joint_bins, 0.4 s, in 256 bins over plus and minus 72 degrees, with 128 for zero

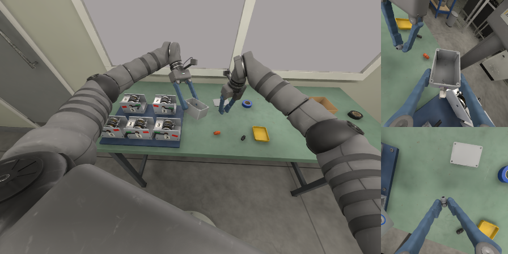R joints 78 1 -72 61 -144 110 152, 627 69 90, 7 13 -99, 75 -66 -3, 16. L joints 75 41 -70 65 -106 134 -123, 533 216 154, -47 -59 -66, -88 36 31, 69. Camera 90 30 571, 58 25 -77, 39 -92 0

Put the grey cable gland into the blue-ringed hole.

118 149 134 157 134 99 92 18 121 122 136 130 127 123 136 122
